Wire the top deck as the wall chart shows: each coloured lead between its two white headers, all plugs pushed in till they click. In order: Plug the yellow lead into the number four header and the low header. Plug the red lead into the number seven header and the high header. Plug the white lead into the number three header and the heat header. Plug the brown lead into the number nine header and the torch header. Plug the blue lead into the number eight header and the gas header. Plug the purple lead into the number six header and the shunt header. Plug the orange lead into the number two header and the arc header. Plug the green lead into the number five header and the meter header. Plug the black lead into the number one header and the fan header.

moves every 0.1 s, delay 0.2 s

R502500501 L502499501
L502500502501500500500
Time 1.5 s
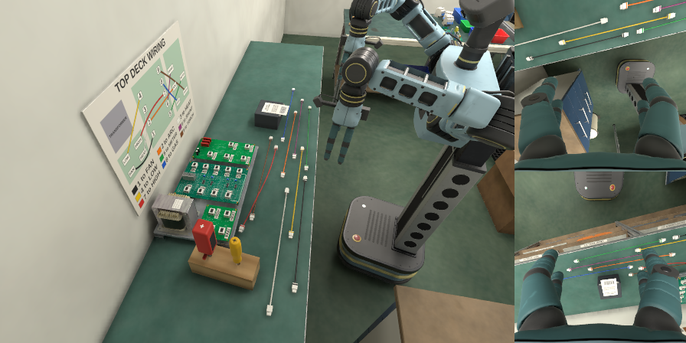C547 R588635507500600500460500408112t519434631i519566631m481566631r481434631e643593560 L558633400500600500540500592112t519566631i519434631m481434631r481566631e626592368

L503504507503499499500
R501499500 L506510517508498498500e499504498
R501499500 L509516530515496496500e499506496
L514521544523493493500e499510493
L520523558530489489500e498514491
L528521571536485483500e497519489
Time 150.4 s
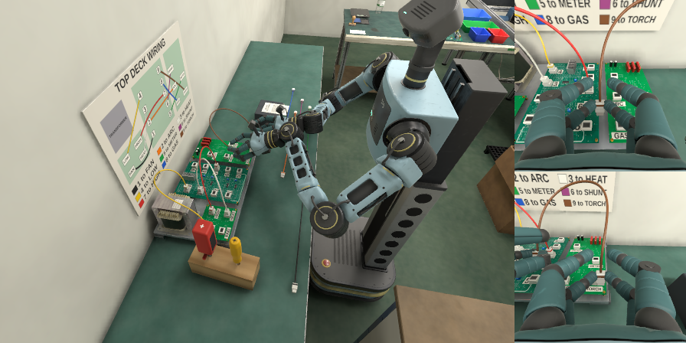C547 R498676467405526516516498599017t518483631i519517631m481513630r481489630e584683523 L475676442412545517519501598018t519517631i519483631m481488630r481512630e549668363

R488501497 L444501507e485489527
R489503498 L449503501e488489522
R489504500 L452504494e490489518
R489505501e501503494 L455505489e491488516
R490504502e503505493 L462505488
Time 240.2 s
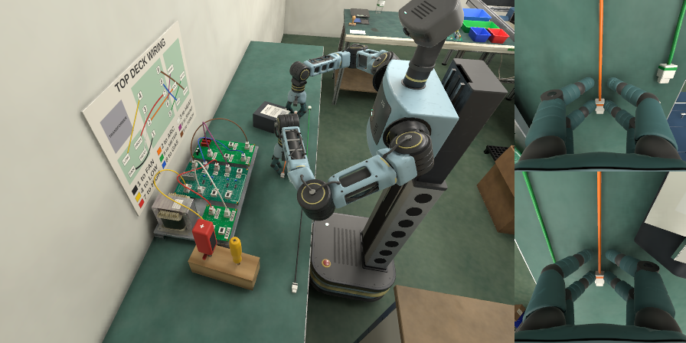C547 R546705534500600500402500520016t519483631i519515631m481511630r481487631e615649568 L527705443500600500598500479017t519517631i519484631m481488630r481512630e542658368

R524471486 L524471490e497486490
R521469473 L522469477e499478478
R514470460 L515470462e505477464
R506473446 L506474447e515480451
R500478436e448526483 L499479437
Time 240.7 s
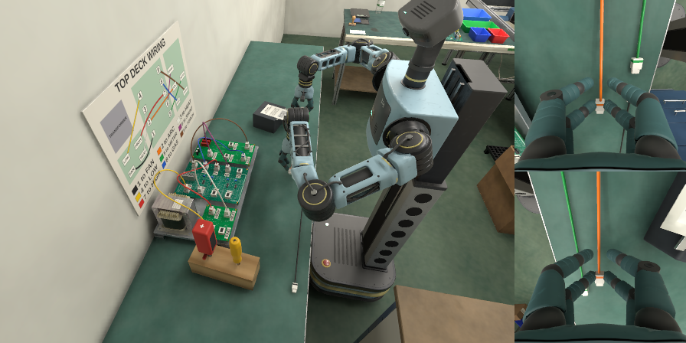C547 R554695528500600500402500520017t519483631i519517631m481511630r481487631e617645569 L535694438499600500598501479017t519517631i519483631m481488630r481512630e542652361

R494484431e437517478 L494485431
R491490430e433503474 L491491430
R490494435e437492473 L490495434
R491496443e446486473 L491497442
R494498457e461488478 L493497456
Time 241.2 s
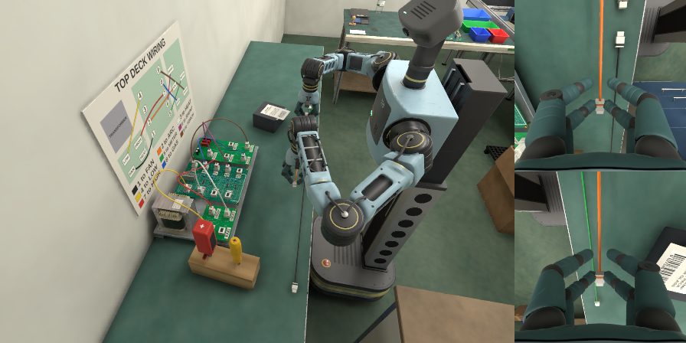C547 R552687499500600500402500521017t519483631i519517631m481511630r481487631e591650559 L533687410500600501598500480018t519517631i519483631m481488630r481512630e557643335

R496498470e473490482 L496498470
R498499484e486495490 L498499484
Re495497497
hold
hold
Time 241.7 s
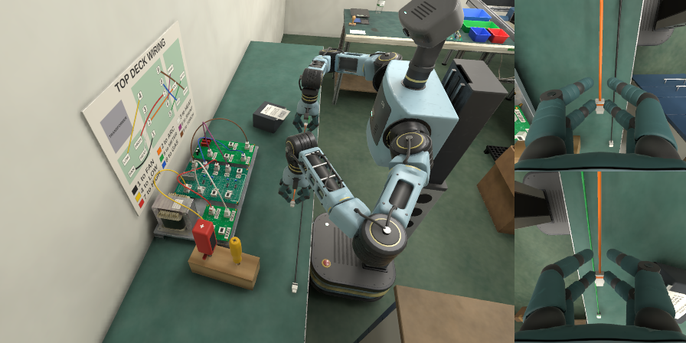C547 R550686484501600501402500520017t519483631i519517631m481511630r481487631e579647552 L531686394500600500598500479018t519517631i519483631m481488630r481512630e567639327

hold
L501499500
R501500501 L501498501
hold
hold
R501500501
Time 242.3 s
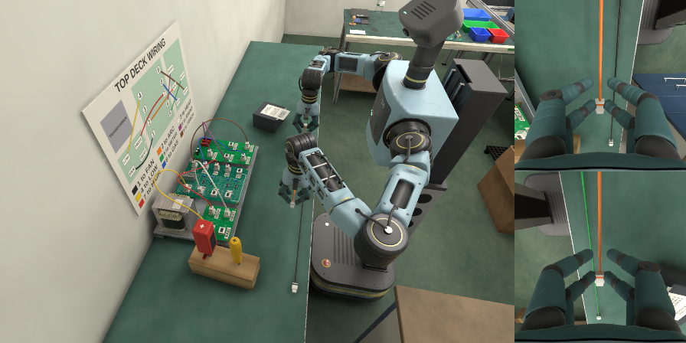C547 R550686484500600500402500520017t519483631i519517631m481511630r481487631e579646553 L531686394500600500598500480018t519517631i519483631m481488630r481512630e567639327

hold
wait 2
Le499512503
Le500518503
Le500523505
Le500524506
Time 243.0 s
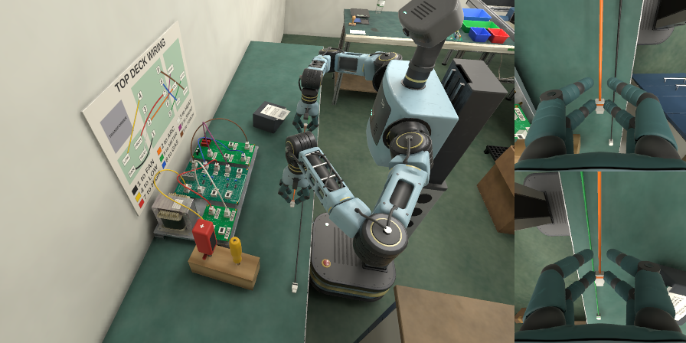C547 R550686484500600500402500520017t519483631i519517631m481511630r481487631e580646553 L531686394501600500598500479018t519517631i519483631m481488630r481512630e567642328

Le500527508
R500499500500501501500 L499499500501499501500e501522506
R496497499498504504500 L496497500504496503500e505508500
R491494497495508507500 L492495498508491506500
R485490496491514512500 L487491497513485509500
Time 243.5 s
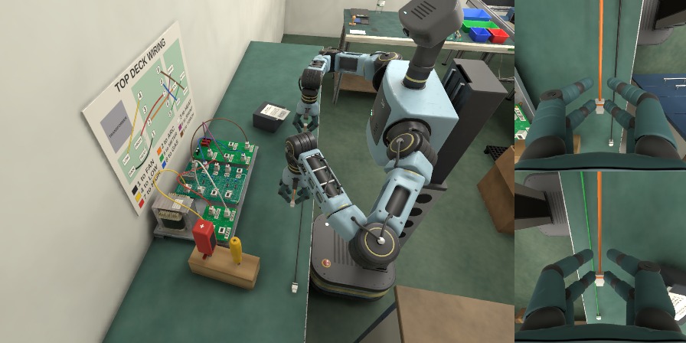C547 R549686484500600500402500521017t519483631i519517631m481511630r481487631e580646553 L530686394500600501598500480018t519517631i519483631m481488630r481512630e568651330

R481487494488518516500 L482488496517480512500
R476485493486522519500 L477486496521476514500
R473485492485523520500 L474486496523475516500
R469486491484524521500 L471487497524474517500
R467488490484524521500 L469488498524474517500
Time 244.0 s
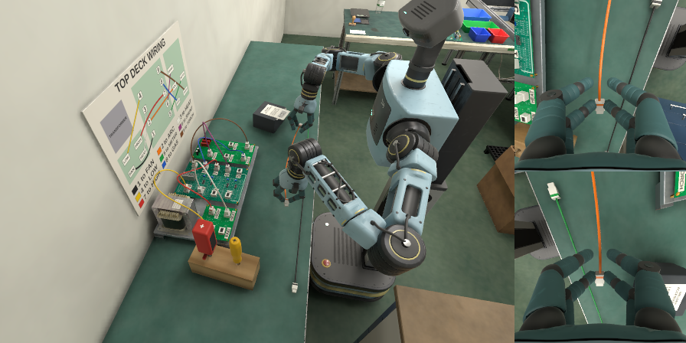C547 R540681481477597487412485546017t519483631i519517631m481511630r481487631e584647556 L522682393481596521598517510018t519517631i519483631m481488630r481512630e581635321

R464490488484524522500 L467490500524474516500
R462492486484523521500 L466492501524474516500
R462493484485523521500 L467494502523474516500
R463494483485523521500 L469496502523474516500
R466496481485524522500e486522478 L473497503524474516500
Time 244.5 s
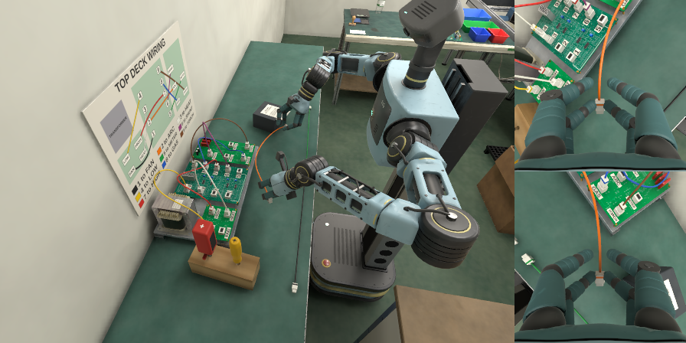C547 R524677476443580481442478578017t519483631i519517631m481511630r481487631e583652554 L506677393447576538579528555018t519517631i519483631m481488630r481512630e589620319

R468497478484524522500e484524472 L476498504524474517500
R471498475484524522500 L479499506524474517500
R473498472485522521500 L481499507522476516500
R478499470488519517500e486532453 L486498510519480514500
R482499468491515514500e491534449 L490498511515484511500e488549508
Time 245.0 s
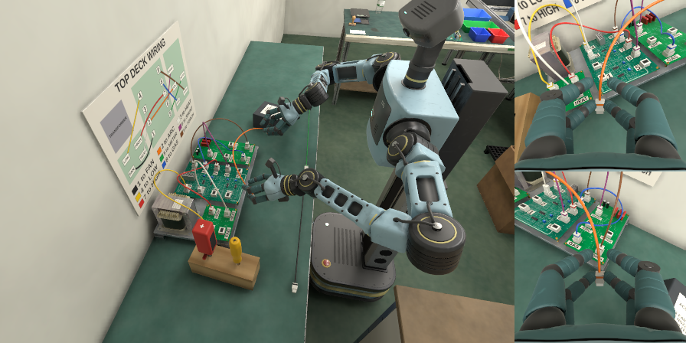C547 R507675466416554491481486597017t519483631i519517631m481511630r481487631e576663540 L494676394418547532544517588018t519517631i519483631m481488630r481512630e585631319

R482500463493512511500e495535442 L493499513512487509500e493558512
R479500459494510509500e499533435 L493501513510488507500e498564517
R469500466496509507500e500523439 L485500513507491505500e497562523
R457500480497508505500 L476500513504495503500e494558528
R450502496499506503500 L467501512502498502500e491551532
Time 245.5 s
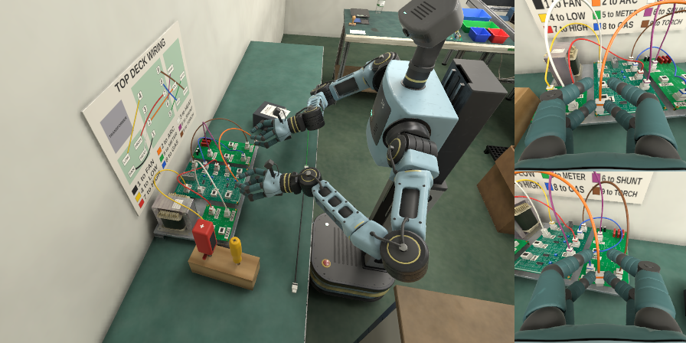C547 R497674451408538504503498600017t519483631i519517631m481511630r481487631e573676514 L488676399406529520522502598018t519517631i519483631m481488630r481512630e581655325

R448502506499505502500 L462502512e486541532
R455505511500504501500 L460503511e480528530
R463508511500503500500 L459504510e477517527
R474510510500502500500e497496489 L464505508e478510523
R481509508500502500500e501502488 L471504507e481506519
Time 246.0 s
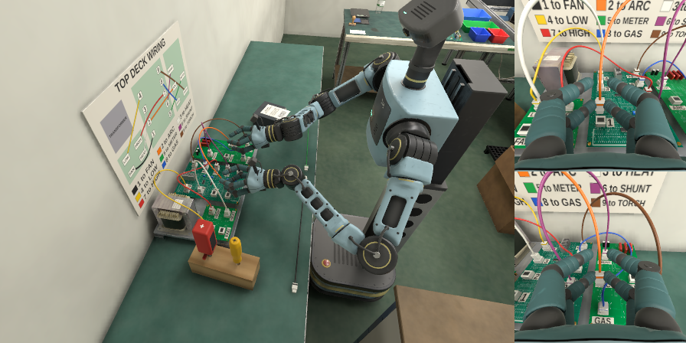C547 R475676450407535513513499599017t519483631i519517631m481511630r481487631e568672504 L472677403405527518518500598018t519517631i519483631m481488630r481512630e574672338

R490506505e503505490 L482502505
R496502502
R500500501
hold
hold
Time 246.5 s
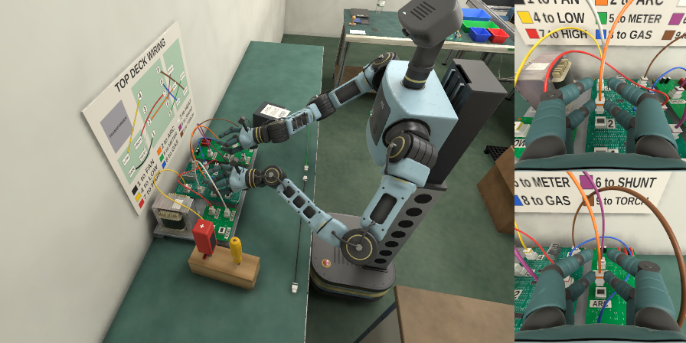C547 R468679452408535515515499599017t519483631i519517631m481511630r481487631e569673501 L462679405405526518519500598018t519517631i519483631m481488630r481512630e569674343

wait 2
R503505501 L503504501
R504510501 L505510501
R505514501 L506514501
R504513502499500501500 L505513501500499500500
R502511502 L503510501
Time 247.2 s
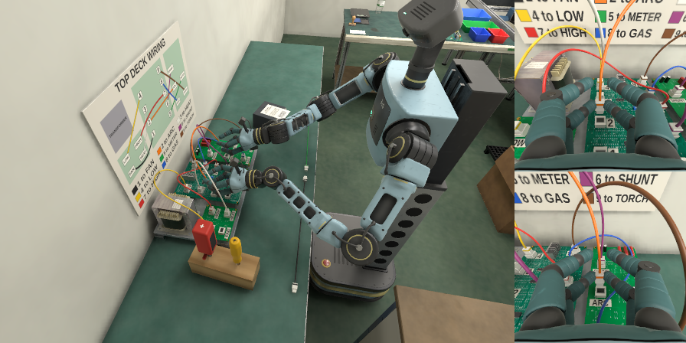C547 R469681452408535515515499599017t519483631i519517631m481511630r481487631e570674501 L462681405405526518519500598018t519517631i519483631m481488630r481512630e571675343

R500508502e504504497 L500507501
R499505501e504504494 L499505501
R500504501e504504493 L499504501
Re503503495 L500502501
R501502501 L501502501
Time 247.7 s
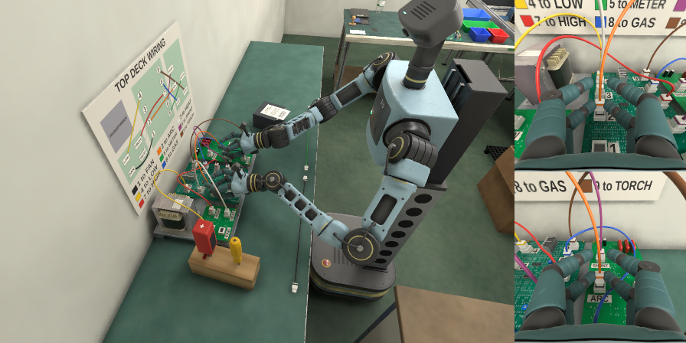C547 R469685453407535514515500599017t519483631i519517631m481511630r481487631e572676500 L463685405405526517518500598018t519517631i519483631m481488630r481512630e572677345

R502502501 L502502501
R504502500 L503502500
R505501500 L504501500
R506501500 L505501500
R506502500 L505501500
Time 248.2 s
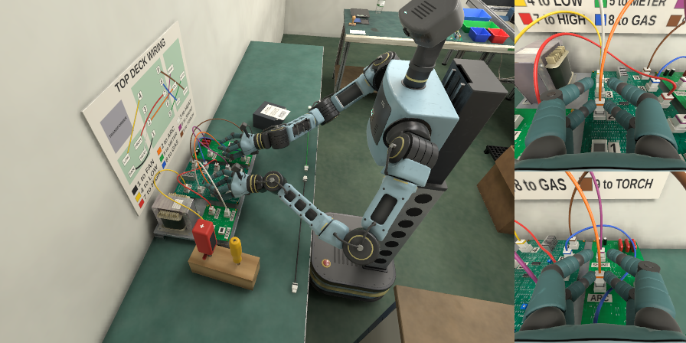C547 R469686452407534514515500599017t519483631i519517631m481511630r481487631e573677500 L463686405405526517518500598018t519517631i519483631m481488630r481512630e572677345

L505501500
R505503500 L504502500e504505503
Le505507504
L503502500
hold
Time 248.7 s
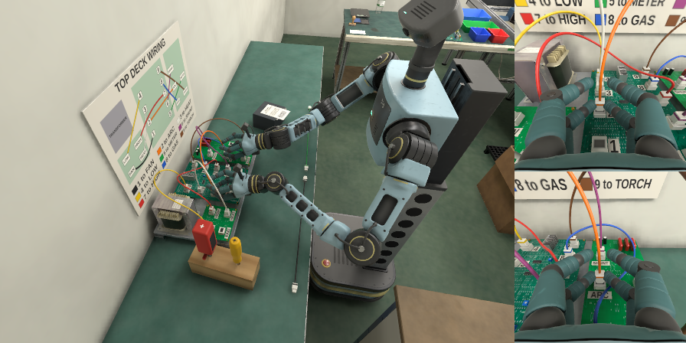C547 R470686452407534514515500599017t519483631i519517631m481511630r481487631e573678500 L464686405405526518518500598018t519517631i519483631m481488630r481512630e574678345

hold
hold
hold
hold
hold
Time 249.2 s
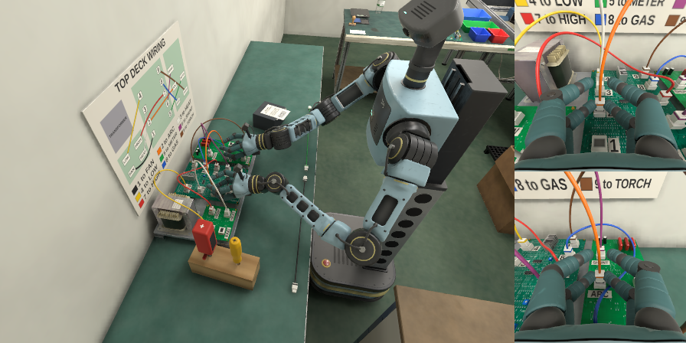C547 R470686452407534514515500599017t519483631i519517631m481511630r481487631e573678500 L464686405405525517518500598018t519517631i519483631m481488630r481512630e574679345

R502505501 L502504501
R502507501 L502507501
R502509501 L501509501
R501510500 L501509501
R500511501 L500510501
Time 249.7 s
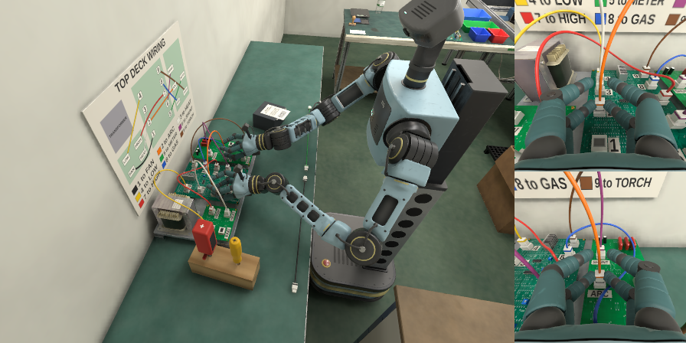C547 R471687452407533514515500599017t519483631i519517631m481511630r481487631e574678500 L464687405405525517518500598018t519517631i519483631m481488630r481512630e574679346

R500509500 L500509501
hold
R499508501 L499507501
R500504501 L500503500
R500500501 L500500500
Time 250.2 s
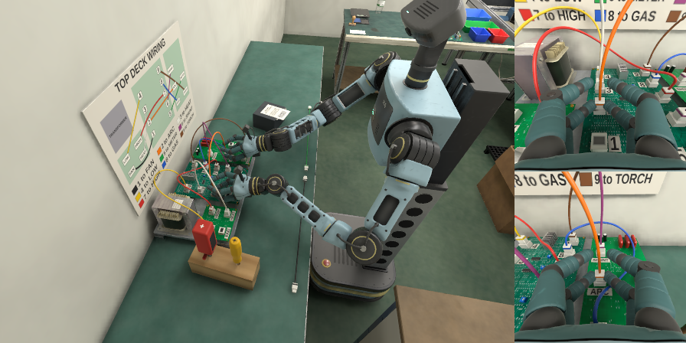C547 R471688452407533514515500599017t519483631i519517631m481511630r481487631e574678499 L464688405405525517518500598018t519517631i519483631m481488630r481512630e574680347

L501499500
R501500501
hold
hold
hold
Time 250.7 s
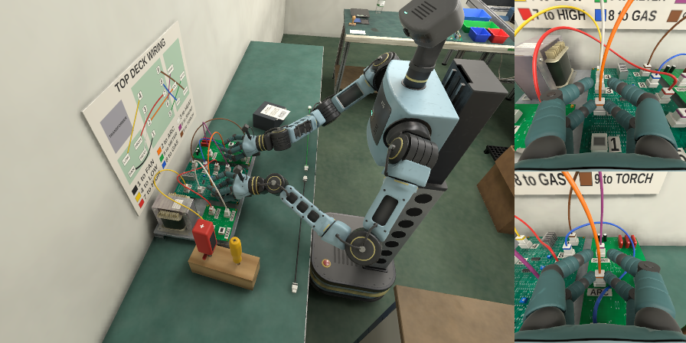C547 R470688452407534514515500599017t519483631i519517631m481511630r481487631e574678500 L464688405405526517518500598018t519517631i519483631m481488630r481512630e574680346

Rt500496501i500504500m500473484r500527484 Lm500532480r500468479
Rt500496500m500513501r500490500 Lm500512495r500488495
Ri500504500m500515501r500488500 Lt500501500i500499500m500499500r500501500
Rt500498500m500516501r500488500 Lt500504500i500496500m500497500r500503500
Rm500508500r500493500 L501500501m500497500r500503500
Rm500499500r500500501
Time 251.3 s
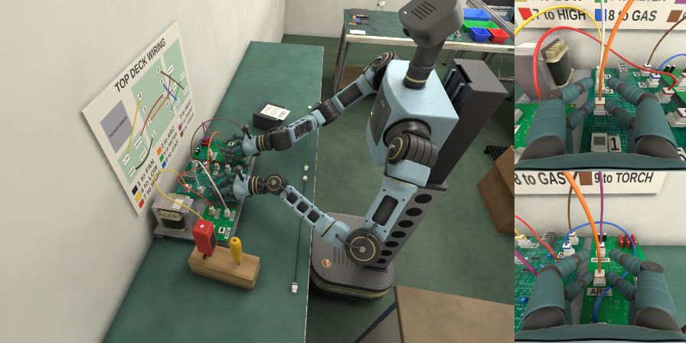C547 R471688452407535514515500599025t519479631i519521631m481522631r481478631e574679500 L464688405405526517518500598020t519518631i519482631m481485630r481514630e575680346

Rr500503500 Li500498500
Lm500497500r500504500
Rr500502500 Lm500496500
Rm500499500 Lm500496501r500504501
R502498500 L502498500
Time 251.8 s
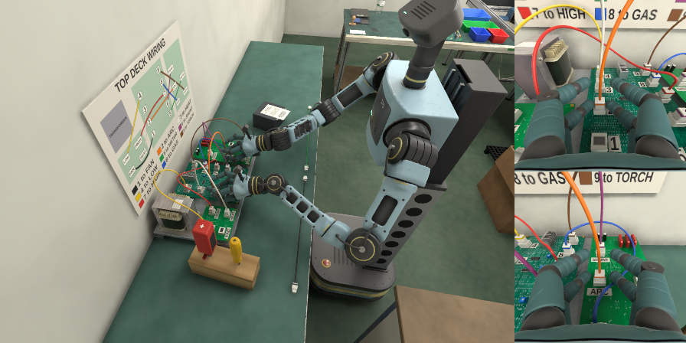C547 R471688452407535514515500599026t519479631i519521631m481522631r481478631e574679500 L464688405405526517518500598026t519521631i519479631m481482630r481518630e574680346

R505491500 L505491500r500502501
R511483498501499500500 L510483499
R526477496502497498500e502503509 L520477497499502499500r500501500
R541475493503495496500e506506513 L530476495498503498500
R555477492504493494500e510509515 L538479494496505497500
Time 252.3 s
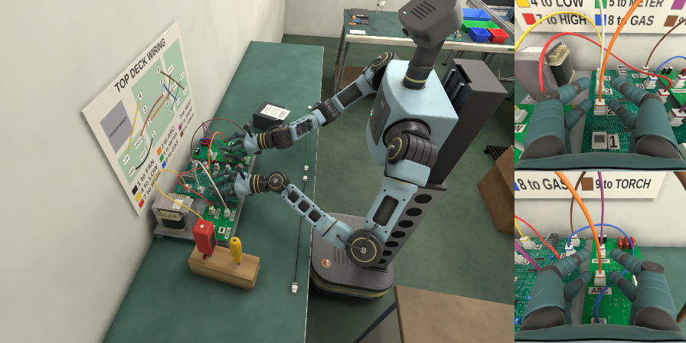C547 R474683451407535513514499599026t519479631i519521631m481521631r481479631e574679501 L467683405405527518518500598026t519521631i519479631m481479631r481521631e575678343

R561481493506491492500e512510516 L542484496494506496500
R558485503508487489500e511507522 L541488502491509495500
R551488514510483486500e508503529 L538491508489512493500
R543490524512480484500 L533492513487514491500
R537492529513479483500 L530493516487515490500
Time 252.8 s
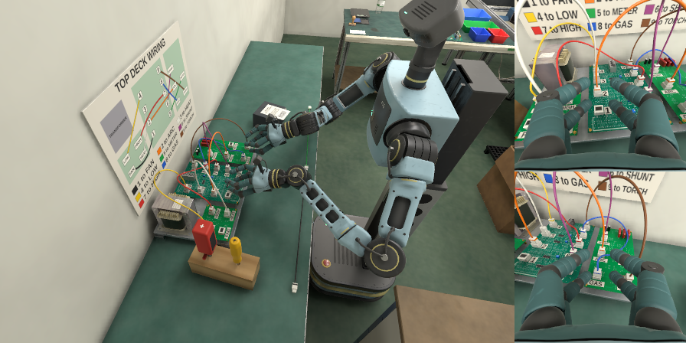C547 R499675451412547502496489599026t519479631i519521631m481521631r481479631e579683511 L484676404410535525530508595026t519521631i519479631m481479631r481521631e580665330

R533493532513479482500 L527494518486516490500
R531493534513478482500 L526495519486516490500
R530494535513478481500e501486533 L525495519485516489500
R529494537513477481500 L525496520485516489500
R528494537513477482500e500480532 L525496521485517489500
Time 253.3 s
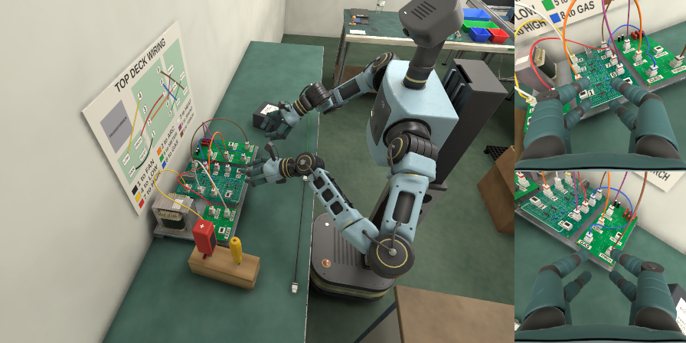C547 R514673464429569486459476588026t519479631i519521631m481521631r481479631e581680526 L496674412423554535552521583026t519521631i519479631m481479631r481521631e576655327

R528495538513477482500e501474536 L525496522486517489500
R529496538513478482500e502466541 L526497522485517489500
R530498540513479482500e506461544 L526499523485517489500
R531501542513479482500e513458546 L528501524485517489500
R532504545512480483500e521456546 L529503525485518489500
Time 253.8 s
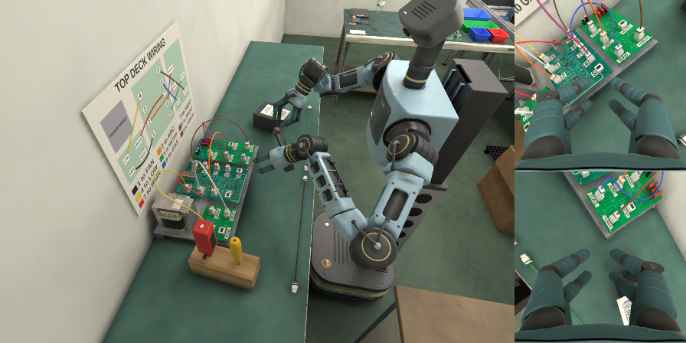C547 R527671480456588482426475563026t519479631i519521631m481521631r481479631e583668543 L508674421443573537575527561026t519521631i519479631m481479631r481521631e567657333

R532507548511481484500e530455545 L531506526484518489500
R533510550510483485500e537461539 L533509526484518488500
R533514553509485486500e544470533 L535512527484518488500
R534519556507487488500 L536516528484518488500
R534524558506490490500 L537519529484518489500e474500541
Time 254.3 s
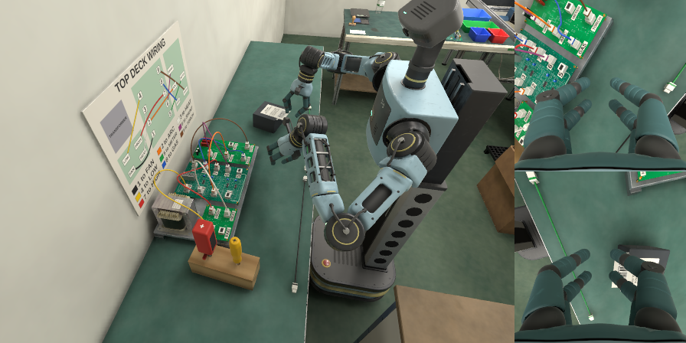C547 R541675502481598490408486536026t519479631i519521631m481521631r481479631e597650562 L522678432467589530592523532026t519521631i519479631m481479631r481521631e553660348

R533527559505492492500 L538522530484517489500e473488538
R533529559505493493500 L539524529485517489500e474480536
R532529558505493494500 L539525528486516489500e478482539
R530527555505493495500 L537524525487515490500e482484540
R527524549504494495500 L533521523488514491500e486488539
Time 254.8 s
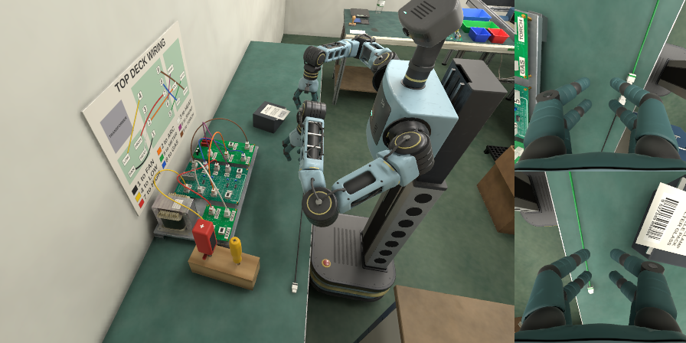C547 R556688528494600495403495522026t519479631i519521631m481521631r481479631e624635570 L539688446489599513599511501026t519521631i519479631m481479631r481521631e542656365

R522519538503496496500 L525516517491511493500e490489531
R516513526502497497500 L518511512494508495500e493489522
R509506513 L510506505497504497500e496492511
hold
R501500500
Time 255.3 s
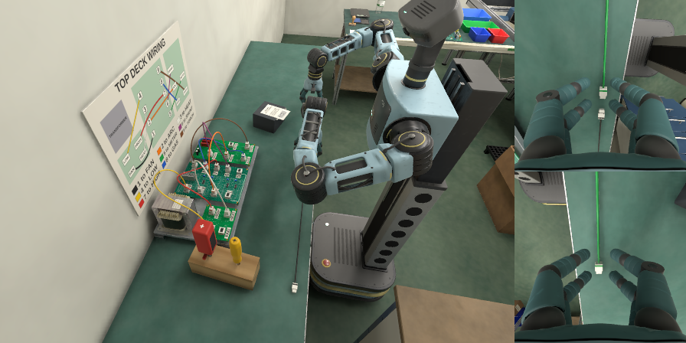C547 R565696545500600499401500515026t519479631i519521631m481521631r481479631e635623569 L550695453500600500599500485026t519521631i519479631m481479631r481521631e537651378

hold
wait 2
R501499499
R501499498
R501498498 L501500498
hold
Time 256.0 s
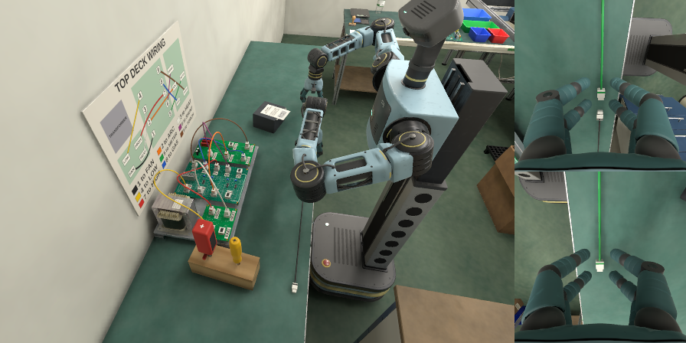C547 R565696545500600499401500515026t519479631i519521631m481521631r481479631e635623569 L550695453500600500599500485026t519521631i519479631m481479631r481521631e537651379

hold
hold
R501505498 L501506499
R501511498501500500500 L501513498
R501516498 L502519498
R500518498 L502520498
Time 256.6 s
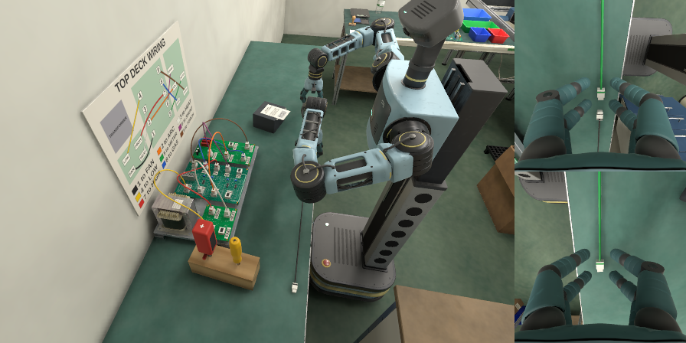C547 R565697545500600499401500515026t519479631i519521631m481521631r481479631e635624569 L550696453500600500599500485026t519521631i519479631m481479631r481521631e537652378

R501518498 L502519498500501500500
R501515499 L501516498
R501510499 L501510499
hold
L501501499
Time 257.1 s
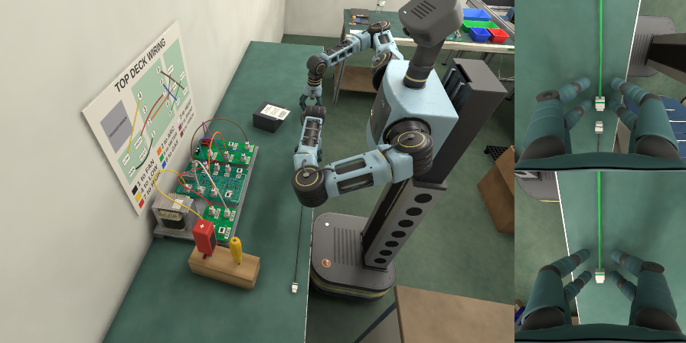C547 R565705544500600500401500515026t519479631i519521631m481521631r481479631e633627570 L550705452500600499599500484026t519521631i519479631m481479631r481521631e539655377

hold
L500501499
Rt500505500i500495500m500495500r500505500 Lt500495500i500505500m500505500r500495500
hold
Rt500505500m500495500 Li500505500m500505500r500495500
Rt500505500i500495500m500495500r500505500 Lt500495500i500505500m500505500r500495500
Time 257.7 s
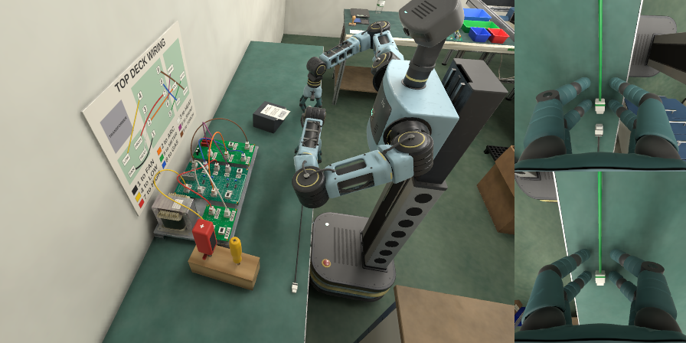C547 R565705544500600500401500515021t519482631i519519631m481518631r481481631e633627570 L550705452500600500599500484021t519517631i519481631m481481631r481518631e539655377

Rt500505500i500495500m500495500r500505500 Lt500495500i500505500m500505500r500495500
Rt500505500i500495500m500495500r500505500 Lt500495500i500505500m500505500r500495500
Rt500505500i500494500m500495500r500505500 Lt500495500i500505500m500506500r500495500
Rt500505500i500495500m500500499r500501500 Lt500495500i500505500m500501500r500499500
Rt500505500i500495500m500500499 Lt500495500i500505500r500500499
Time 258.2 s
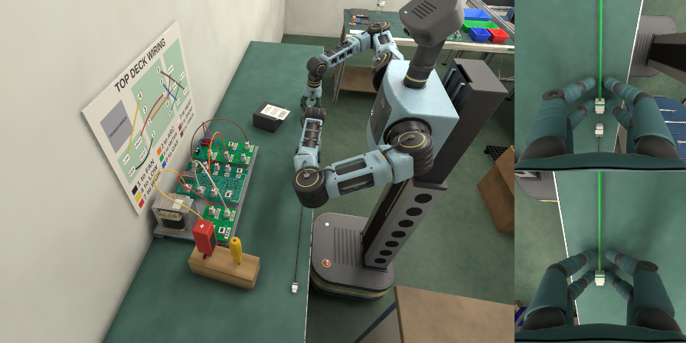C547 R565705544500600500401500515008t519489631i519513631m481514632r481485632e633627570 L550705452500600500599500484008t519511631i519487631m481485632r481514632e539655377

Rt500505500i500494500 Lt500495500i500505500r500500499
R500500499500501501500t500504500i500495500 Lt500495500i500505500
Rt500505500i500494500 Lt500495500i500505500
Rt500506499i500494499 L501501499t500494500i500506500
Rt500506499i500493499m500500501 Li500507499
